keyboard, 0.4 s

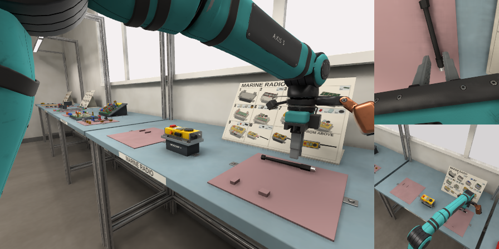R 308 172 467, 0 100 0, 70 0 72, 25. Camera 216, 0 18 98, 100 1 0

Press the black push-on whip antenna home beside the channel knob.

> a1
